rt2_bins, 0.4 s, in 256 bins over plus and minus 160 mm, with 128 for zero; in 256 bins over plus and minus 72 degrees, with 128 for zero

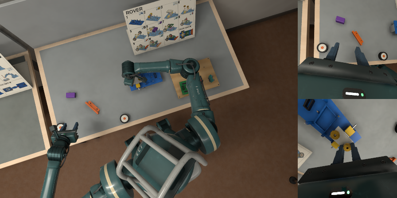R 482 -73 894, -1 0 -100, -75 66 1, 22. L 402 332 973, 56 -25 -79, -41 -91 0, 50. Base. Camera 167 -7 2008, 15 -9 -99, -49 -87 0

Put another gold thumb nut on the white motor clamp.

0 128 128 125 128 128 128 253 128 128 128 128 128 128 138 128 128 128
